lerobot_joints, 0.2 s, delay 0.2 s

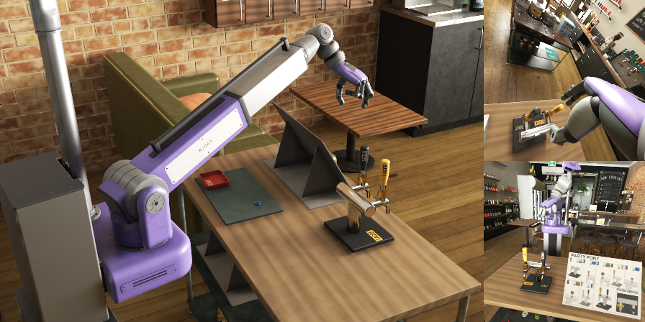R joints -9 110 230 -31 -90 54, 789 24 1227, -1 0 -100, 63 -78 -1, 54, tips 15 13 122, 23 84 123, 6 80 123, -8 32 79, -18 32 71. Torso joints 681. Base. Camera -367 -1189 1886, 46 76 -46, 84 -54 -4
{"j1.pos": -8.6, "j2.pos": 110.4, "j3.pos": 229.6, "j4.pos": -31.0, "j5.pos": -90.0, "j6.pos": 54.1, "grip.pos": 58, "thumb_x.pos": 15.3, "thumb_y.pos": 12.7, "thumb_z.pos": 122.1, "index_x.pos": 23.3, "index_y.pos": 83.7, "index_z.pos": 122.9, "middle_x.pos": 6.1, "middle_y.pos": 80.2, "middle_z.pos": 123.0, "ring_x.pos": -8.3, "ring_y.pos": 31.6, "ring_z.pos": 78.7, "little_x.pos": -18.1, "little_y.pos": 32.1, "little_z.pos": 70.8, "t1.pos": 681.4, "forward.pos": 0.0, "left.pos": 0.0, "turn_left.pos": 0.0}

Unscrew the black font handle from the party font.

{"j1.pos": -9.5, "j2.pos": 104.8, "j3.pos": 284.1, "j4.pos": -38.1, "j5.pos": -101.4, "j6.pos": 80.4, "grip.pos": 40, "thumb_x.pos": 15.8, "thumb_y.pos": 19.9, "thumb_z.pos": 121.2, "index_x.pos": 23.3, "index_y.pos": 75.6, "index_z.pos": 122.9, "middle_x.pos": 6.1, "middle_y.pos": 74.0, "middle_z.pos": 122.1, "ring_x.pos": -8.3, "ring_y.pos": 31.0, "ring_z.pos": 76.9, "little_x.pos": -17.4, "little_y.pos": 32.2, "little_z.pos": 70.0, "t1.pos": 681.4, "forward.pos": 0.0, "left.pos": 0.0, "turn_left.pos": 0.0}
